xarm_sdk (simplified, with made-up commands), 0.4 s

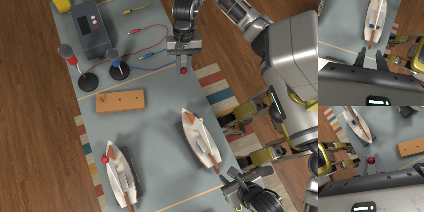R 368 -195 221, 11 49 -87, 98 -21 1, 21. L 324 176 157, 12 -49 -87, -97 -23 -1, 30. Base. Camera 513 203 1034, -4 -34 -94, -97 25 -5
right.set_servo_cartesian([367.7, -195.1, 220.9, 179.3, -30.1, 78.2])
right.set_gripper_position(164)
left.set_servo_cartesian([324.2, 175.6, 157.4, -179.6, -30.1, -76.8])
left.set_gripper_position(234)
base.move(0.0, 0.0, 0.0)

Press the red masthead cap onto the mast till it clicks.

right.set_servo_cartesian([369.5, -102.4, 264.2, 178.6, -30.0, 74.8])
right.set_gripper_position(0)
left.set_servo_cartesian([324.0, 175.8, 157.2, -179.6, -30.1, -76.8])
